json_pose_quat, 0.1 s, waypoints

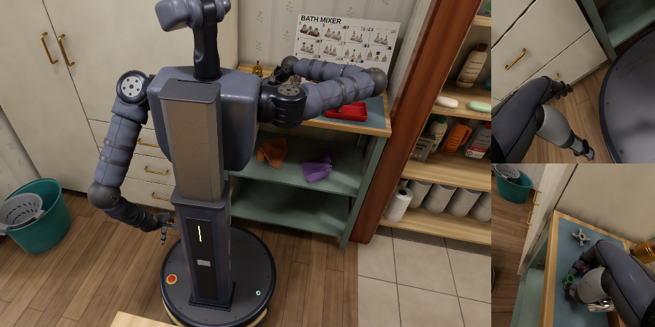R 439 -115 884, -6 3 -100, 45 89 0, 4, tips 15 34 124, 16 61 125, 6 44 67, -10 41 59, -22 41 54. L 68 242 409, 0 0 -100, -100 0 0, 96, tips 15 12 123, 21 -106 124, 4 -106 125, -13 -107 122, -28 -104 102. Base. Camera -770 -228 1673, 72 10 -68, 16 -99 1
{"right": {"position": [0.439, -0.115, 0.884], "rotation": [0.030, -0.230, -0.973, -0.006], "gripper": 0.004, "thumb": [0.015, 0.034, 0.124], "index": [0.016, 0.061, 0.125], "middle": [0.006, 0.044, 0.067], "ring": [-0.010, 0.041, 0.059], "little": [-0.022, 0.041, 0.054]}, "left": {"position": [0.068, 0.242, 0.409], "rotation": [0.000, 0.707, -0.707, 0.000], "gripper": 0.096, "thumb": [0.015, 0.012, 0.123], "index": [0.021, -0.106, 0.124], "middle": [0.004, -0.106, 0.125], "ring": [-0.013, -0.107, 0.122], "little": [-0.028, -0.104, 0.102]}, "base": [0.000, 0.000, 0.000]}

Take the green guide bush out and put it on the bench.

{"right": {"position": [0.439, -0.115, 0.885], "gripper": 0.007, "thumb": [0.015, 0.031, 0.125], "index": [0.016, 0.063, 0.126], "middle": [0.006, 0.044, 0.066], "little": [-0.021, 0.041, 0.054]}, "left": {"position": [0.067, 0.242, 0.408]}}
